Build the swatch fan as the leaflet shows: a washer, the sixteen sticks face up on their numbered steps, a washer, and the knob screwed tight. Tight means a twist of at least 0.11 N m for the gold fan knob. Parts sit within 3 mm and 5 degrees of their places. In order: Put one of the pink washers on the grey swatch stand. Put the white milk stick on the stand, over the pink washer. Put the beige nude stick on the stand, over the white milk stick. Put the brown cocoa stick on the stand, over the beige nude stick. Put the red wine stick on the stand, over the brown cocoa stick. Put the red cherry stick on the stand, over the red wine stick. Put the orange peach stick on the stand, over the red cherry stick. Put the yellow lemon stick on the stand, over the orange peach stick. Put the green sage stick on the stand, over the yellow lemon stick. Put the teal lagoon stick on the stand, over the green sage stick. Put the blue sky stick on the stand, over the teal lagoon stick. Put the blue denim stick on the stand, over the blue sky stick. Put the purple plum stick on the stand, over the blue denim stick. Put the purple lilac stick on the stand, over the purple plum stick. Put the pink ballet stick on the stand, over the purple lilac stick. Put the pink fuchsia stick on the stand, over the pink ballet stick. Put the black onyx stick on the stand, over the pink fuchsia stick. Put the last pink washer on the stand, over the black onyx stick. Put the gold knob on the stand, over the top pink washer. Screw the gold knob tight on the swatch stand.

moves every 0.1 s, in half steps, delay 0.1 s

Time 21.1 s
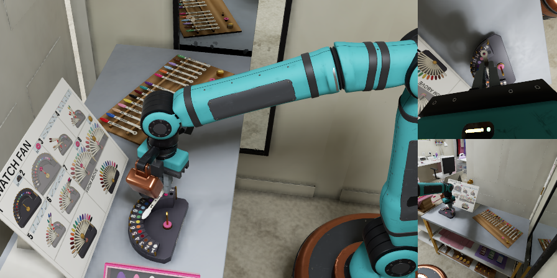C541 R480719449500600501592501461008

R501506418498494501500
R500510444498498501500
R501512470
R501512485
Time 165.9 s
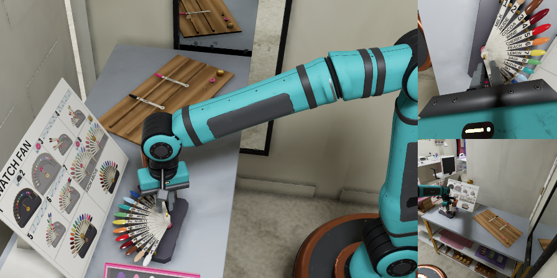C541 R481728447500600500404500471015

R502454513
R501448532500500500503
R500458569500498500500
R502476605500494500500
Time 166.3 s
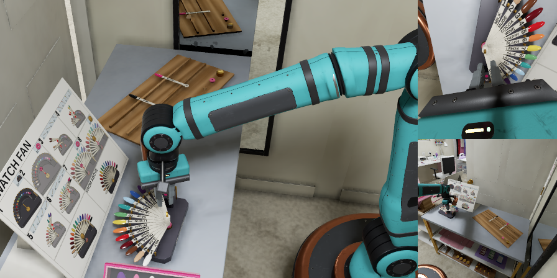C541 R481722449500600500404500471018

R501490634500490500500
R501496649500486500500
R501496654502480501500
R502498656502476501500
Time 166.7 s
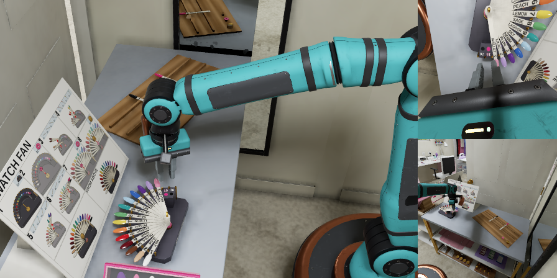C541 R480719472500600499406500465018

R502498655502474501500
R502498656502472501500
R503498656502472501500
R503498658502470501500
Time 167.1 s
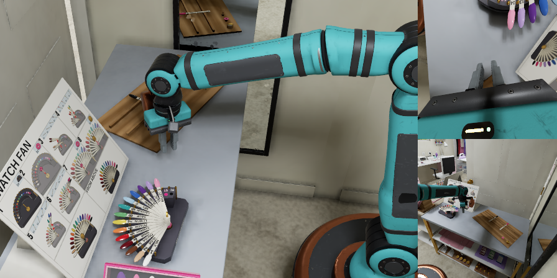C541 R480719495500600499412500453018

R502498656503470499500
R502498656503470499500
R502498656503472500500
R503498656502472501500
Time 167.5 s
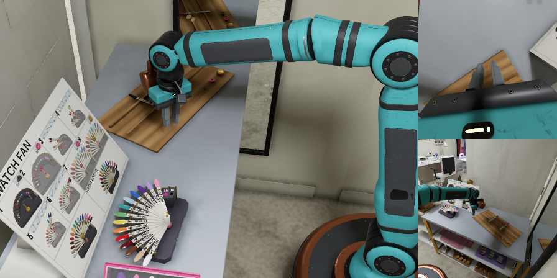C541 R481719525500600500422500437018

R502496656502472501500
R501496656501470501500
R501498656503470500500
R502498656503472500500
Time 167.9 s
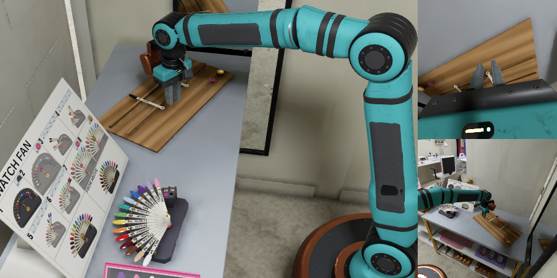C541 R481719551500600499434499425018

R502498655502476499500
R503498654502478499500
R503502648500484500500
R502508636501488502500
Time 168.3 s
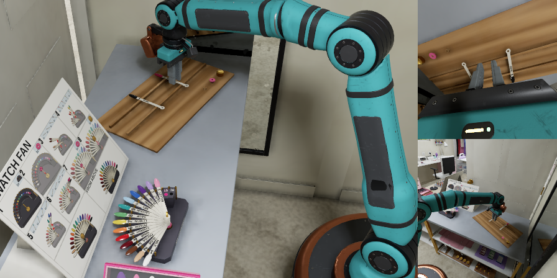C541 R481719577500600500445500416018

R502522603
R500538566503496501500
R501546529
R501542509
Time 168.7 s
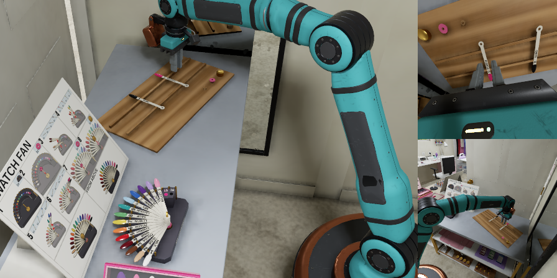C541 R481722594500600499449499414018

R503526501
R502510499
hold
hold
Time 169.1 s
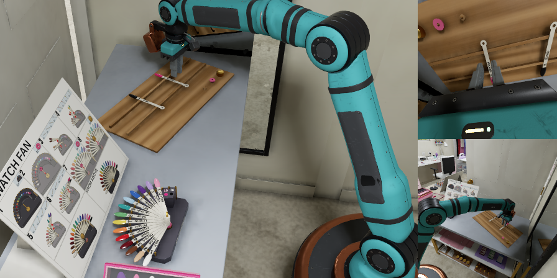C541 R481728595500600500449500414018

hold
hold
hold
R502496496
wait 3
R509504495
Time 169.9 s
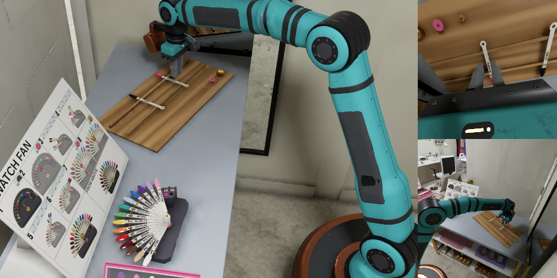C541 R481728595500600500449500414018

R515514491
R519528489
R519538489
R514536492
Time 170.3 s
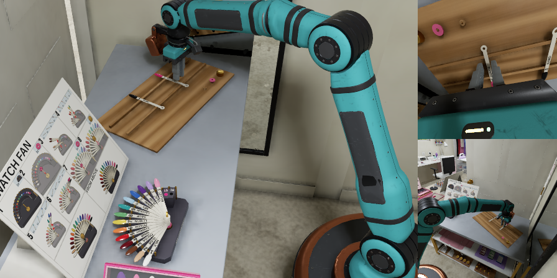C541 R483732593500600500449500414018

R509526495
R503512498
R502504499500500500482
hold
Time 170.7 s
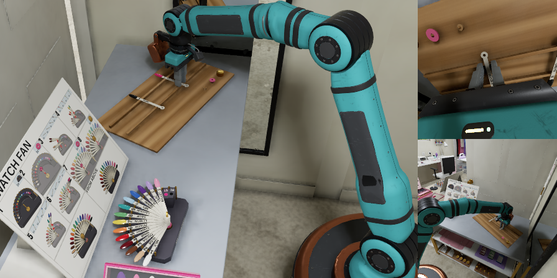C541 R484736593500600500449500414018

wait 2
R501496497
R501484497
R502466496
R503432489
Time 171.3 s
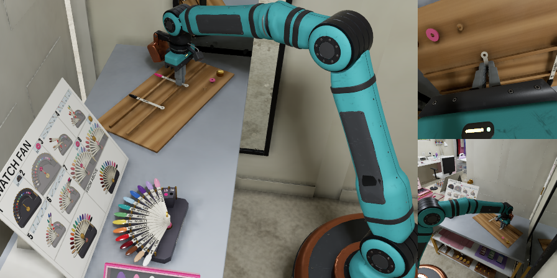C541 R484735593500600500449500414008

R503410473500502500500
R501410439500504500500
R499428405500510500500
R499458372500516500500
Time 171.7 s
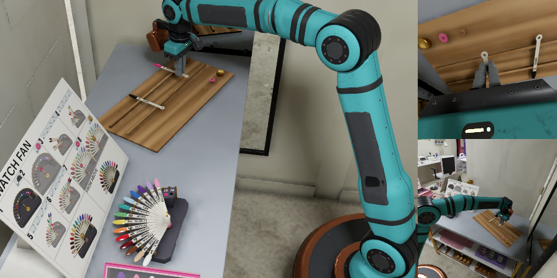C541 R484721585500600500447500415008

R499478355500522500500
R500492344500528500500
R500498341498532501500
R500498340498536501500
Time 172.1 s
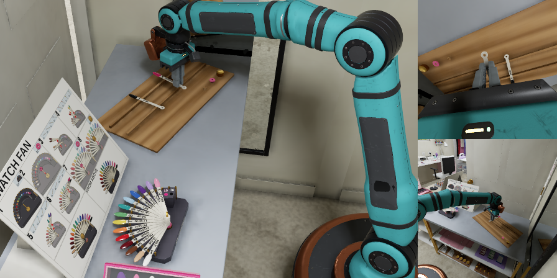C541 R483719563500600501437501422008

R501498341498536501500
R501496342499538501500
R501496342499538499500
R498496341498538499500
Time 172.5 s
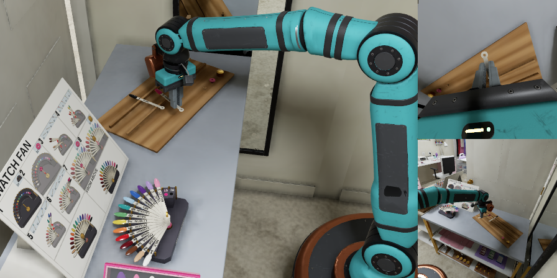C541 R483719536500600501422500438008

R498496342498536499500
R499498341499536502500
R501496340499536502500
R500498340499538502500
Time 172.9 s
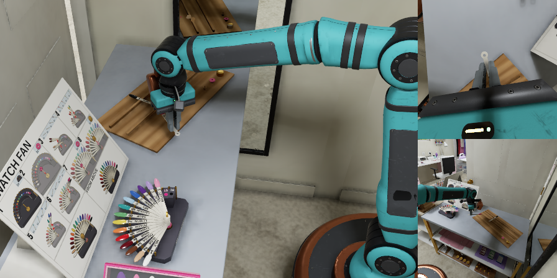C541 R483719510500600501410501456008

R498498339497538501500
R497498340498536499500
R498496342498532499500
R498496342498526499500
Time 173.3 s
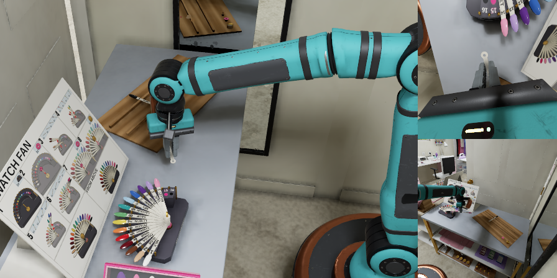C541 R482719480500600501402500479008

R498498344498522500500
R500498358498514500500
R501500379498508500500
R500504411498504502500
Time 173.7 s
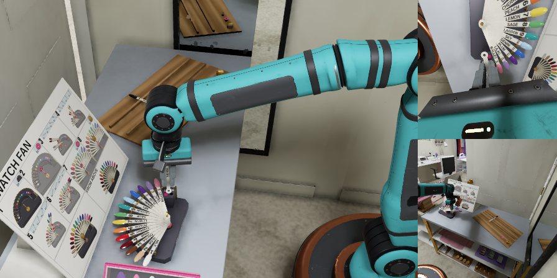C541 R482719458500600501401500489008

R499510439
R499512466
R500512484
R501506494
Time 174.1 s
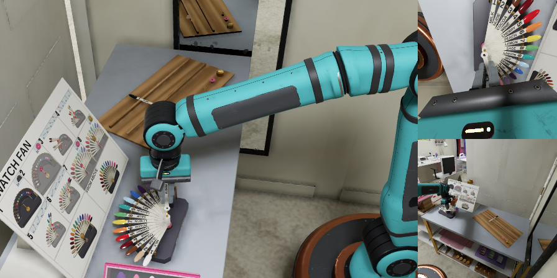C541 R482721447500600500400500490008

hold
hold
R502498500
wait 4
R502498502
hold
hold
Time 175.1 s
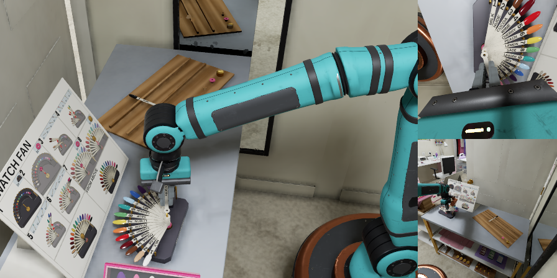C541 R482722447500600500400500490008

hold
R502500500504500500500
R500502500506498501500
R500504498506498501500
R502508498
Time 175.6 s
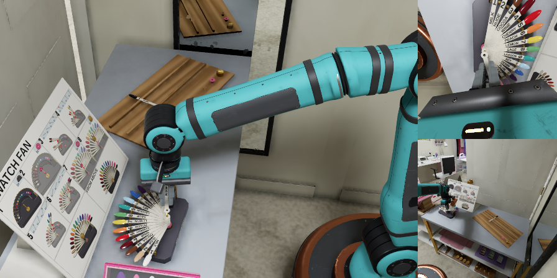C541 R482722447499600502401500490008

R502510500502500500500
R502514500
R502518500
R502520500
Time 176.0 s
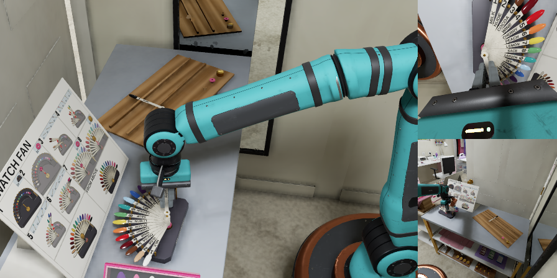C541 R482724447499600503401500489008

R502514500
hold
R502500500
hold
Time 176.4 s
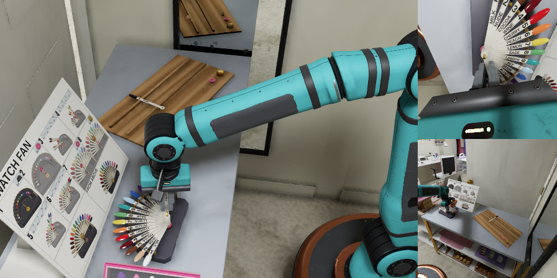C541 R482727447499600503401500489008

hold
R502500500500500500510
R502500500500500500507
hold
hold
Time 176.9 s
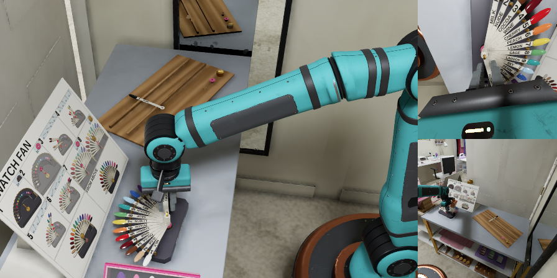C541 R482727447499600503401500489015

R502490500
R502476500
R499460508
R497450524
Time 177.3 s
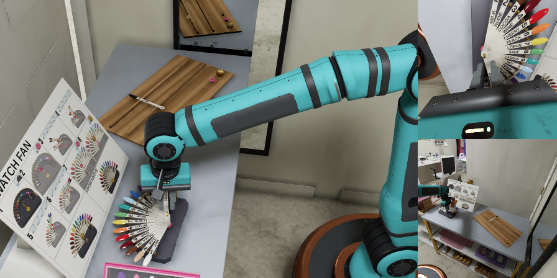C541 R482725447499600503401500489015

R492456553500498500503
R486470589500492500500
R481486621500484500500
R479496639498476500500
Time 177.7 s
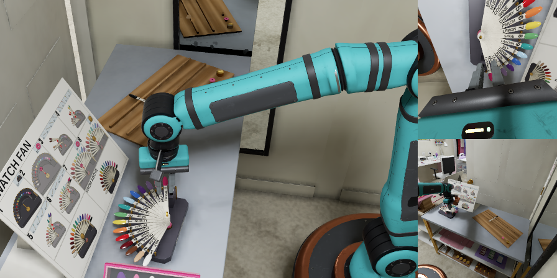C541 R480719457499600503401500487018

R478498646500470500500
R479498649500464500500
R477498651500458500500
R476498649500456500500
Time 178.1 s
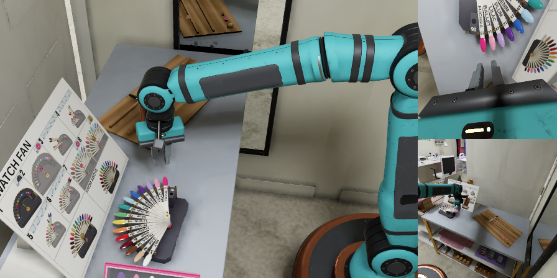C541 R476719482499600502405500469018

R476498651500456500500
R477496649500456500500
R477498650500456500500
R477498649502456501500
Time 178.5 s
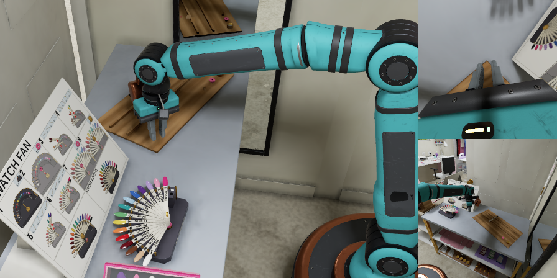C541 R472719507499600500416500446018

R477498649502456501500
R478496648501456498500
R477496649501458499500
R476498650501462499500
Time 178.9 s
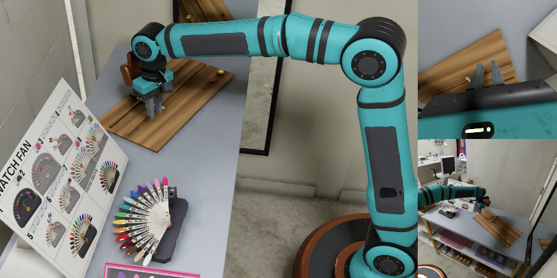C541 R468719532500600500432500426018

R477500644500468500500
R481504636500476500500
R483518609501484502500
R490536573503492501500
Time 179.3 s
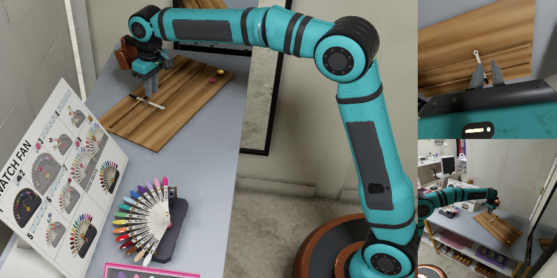C541 R463719557500600499447499415018

R497544537503496501500
R501544513
R502530503
R502516499
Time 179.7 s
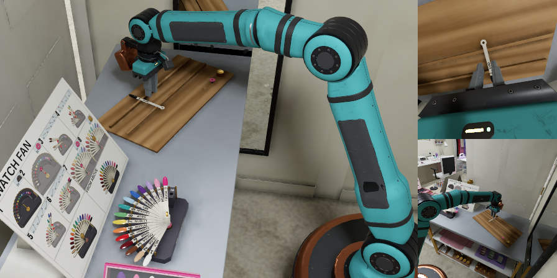C541 R462727564500600500449500414018

R501504497500500500500
hold
hold
R502496499
hold
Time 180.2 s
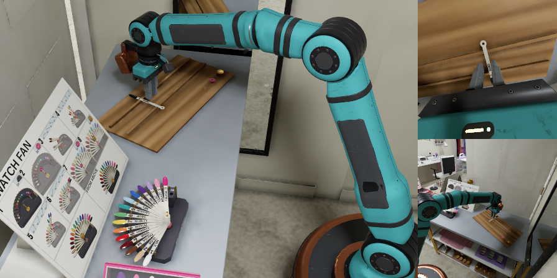C541 R462728564500600500449500414018

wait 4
R509504492
R514512489
R520528486
R521536488
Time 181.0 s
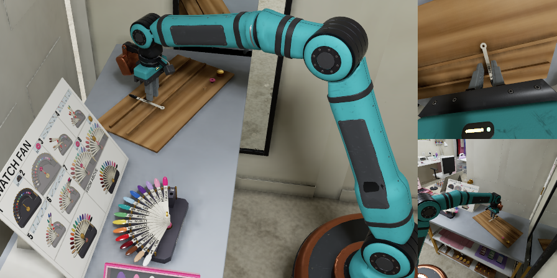C541 R464730563500600500449500414018

R516536491
R509526495
hold
R502504499500500500482
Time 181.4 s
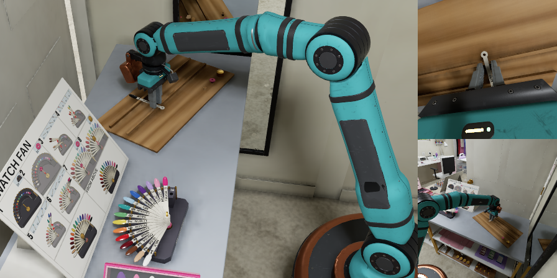C541 R466736562500600500449500414018

hold
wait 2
R502496499
R502484499
R502466496
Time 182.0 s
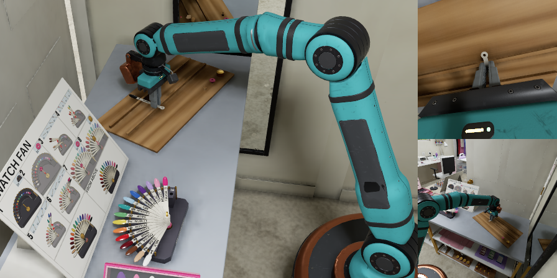C541 R466736562500600500449500414008

R503434489
R506410475500504500500
R510410443500510500500
R517428411500518500500
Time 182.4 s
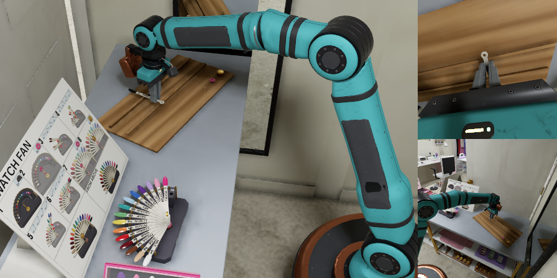C541 R466728560500600500449500414008

R519458378500528500500
R522480359500538500500
R525492349500546500500
R525496346500552500500
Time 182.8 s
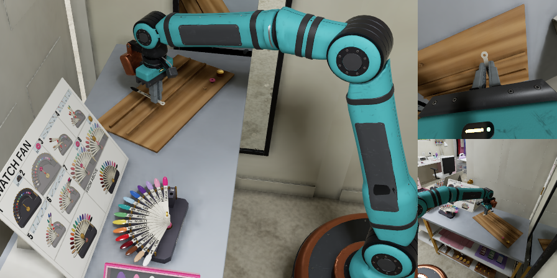C541 R469719540500600500434500424008

R526496347499554501500
R524498346499554501500
R526498346499554502500
R524496346498554499500
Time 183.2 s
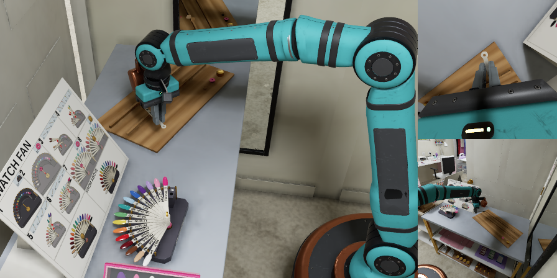C541 R472719517500600501416500445008

R524496347498554499500
R525498347498554499500
R525498345498554499500
R525496345499552502500
